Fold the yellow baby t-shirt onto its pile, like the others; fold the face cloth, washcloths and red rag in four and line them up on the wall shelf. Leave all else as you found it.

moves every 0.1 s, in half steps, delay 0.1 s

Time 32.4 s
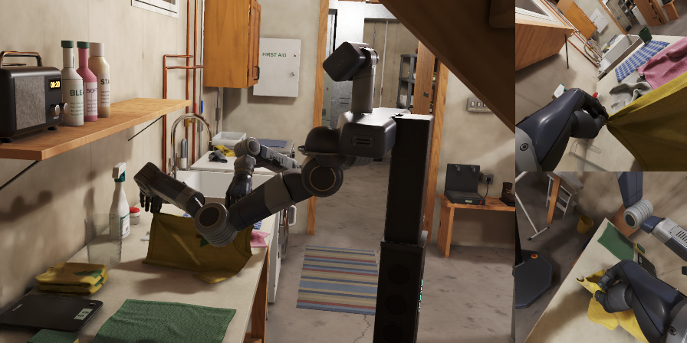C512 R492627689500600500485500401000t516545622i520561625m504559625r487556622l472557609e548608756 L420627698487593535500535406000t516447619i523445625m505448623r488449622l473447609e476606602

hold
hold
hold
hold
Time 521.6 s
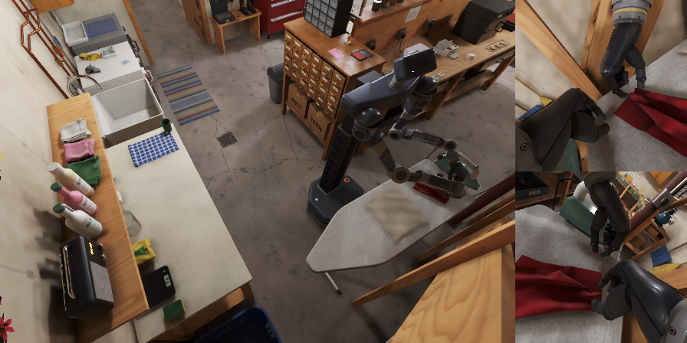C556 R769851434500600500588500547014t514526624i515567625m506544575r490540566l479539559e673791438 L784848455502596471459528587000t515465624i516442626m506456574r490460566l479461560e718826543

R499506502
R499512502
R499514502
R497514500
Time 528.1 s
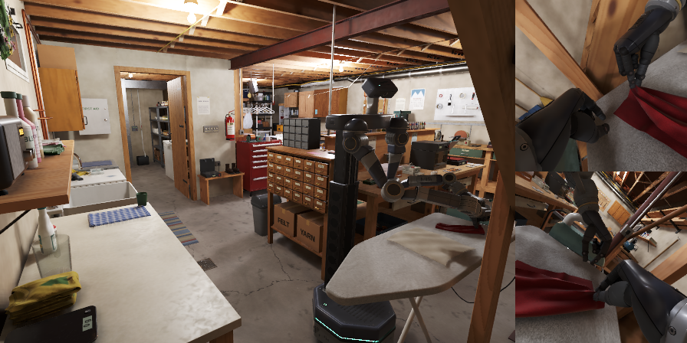C512 R767635560535591521578459547000t515540626i516554626m506545563r490543556l478542551e659591561 L784635583504596471455528585000t515465624i516442626m506456574r490460566l479461560e714613668

R500498503501500499500
R502500504501500496500
R503502506504500493500
R505502510505500491500
R506502511505500491500
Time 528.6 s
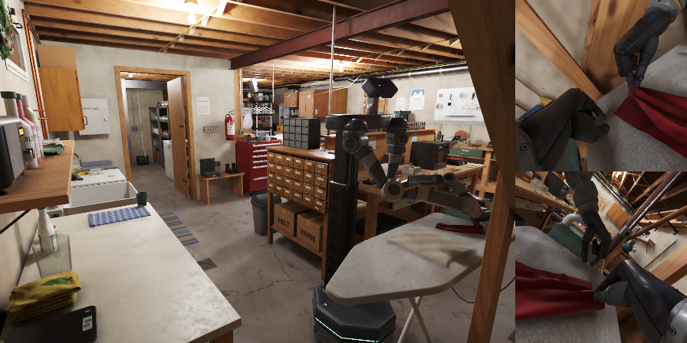C512 R768635560538590522577456546000t515540626i516554626m506545563r490543556l478542551e659592562 L784635583504596471455528585000t515465624i516442626m506456574r490460566l479461560e714613668

R506502508507500490500
R506504508507500490500
R505502510507500490500
R505502510505500491500
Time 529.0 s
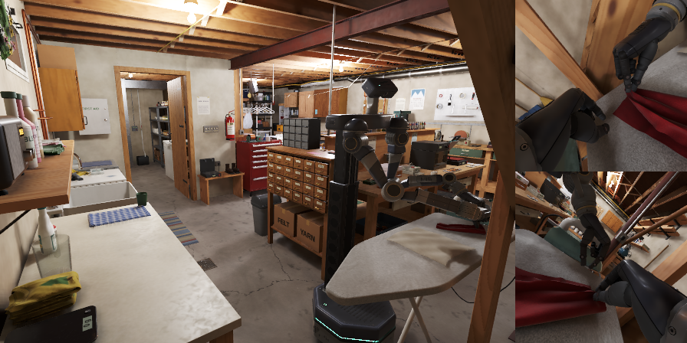C512 R770635562544586526574449544000t515540626i516553626m506545563r490543556l478542551e661593564 L784635583504596471455528585000t515465624i516442626m506456574r490460566l479461560e714613668

R505504507505500491500
R502504504
R494508500
R491510498499500501500
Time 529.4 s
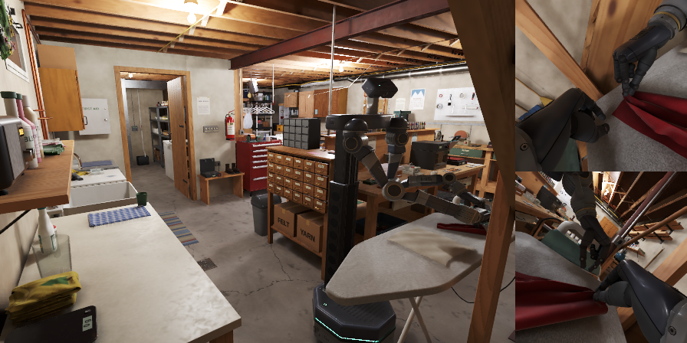C512 R772637564549582529570443542000t515540626i516553626m506545563r490543556l478542551e662593566 L784635583504596471455528585000t515465624i516442626m506456574r490460566l479461560e714613668

R490510496497500503500
R491508495
R491508498499500501500
R491510498
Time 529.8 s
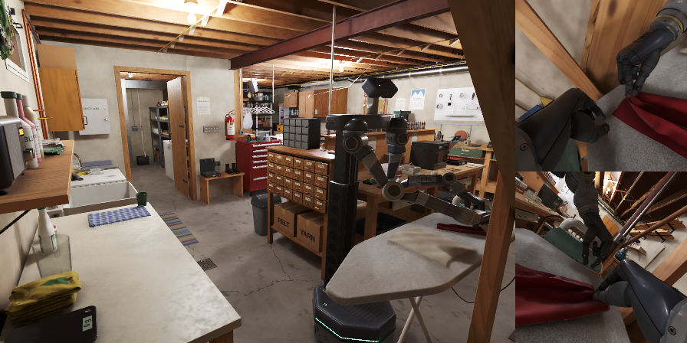C512 R771639563548583529571444543000t515540626i516553626m506545563r490543556l478542551e662593566 L784635583504596471455528585000t515465624i516442626m506456574r490460566l479461560e714613668

R491510498499500501500
R493506499
R494504500
R496502499
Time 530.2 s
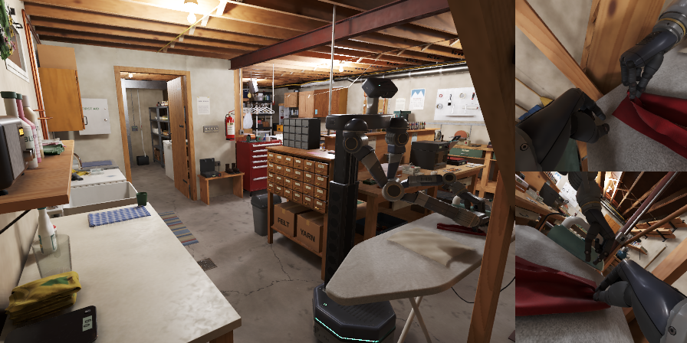C512 R769641562547584528572445543000t515540626i516553626m506545563r490543556l478542551e662593566 L784635583504596471455528585000t515465624i516442626m506456574r490460566l479461560e714613668

hold
hold
hold
L494500497500500503500
L488500495502500507500
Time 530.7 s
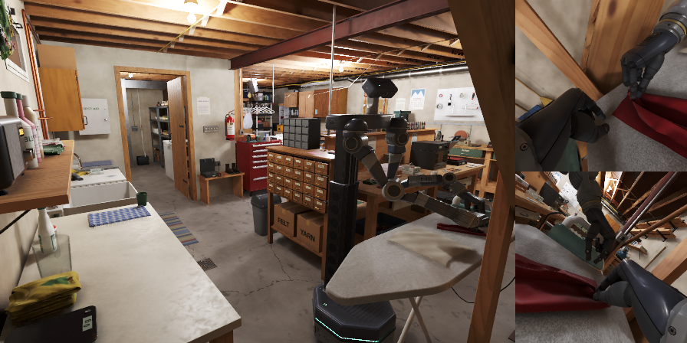C512 R769642562547584528572445543000t515540626i516553626m506545563r490543556l478542551e662593566 L784635583504596471455528585000t515465624i516442626m506456574r490460566l479461560e714613668

L484502491503500511500
L480502487503498514500
L478502485503498514500
L478502485503498514500
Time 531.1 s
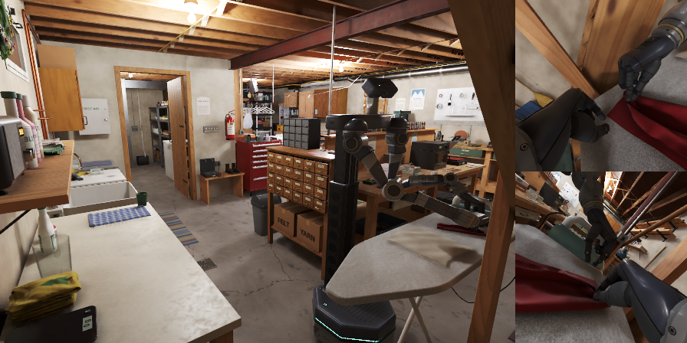C512 R769642562547584528572445543000t515540626i516553626m506545563r490543556l478542551e662593566 L781636582498596473453523585000t515465624i516442626m506456574r490460566l479461560e717613668

L478502485503498514500
L478500485503498514500
L478502485503500514500
L480502484503500514500e531494504
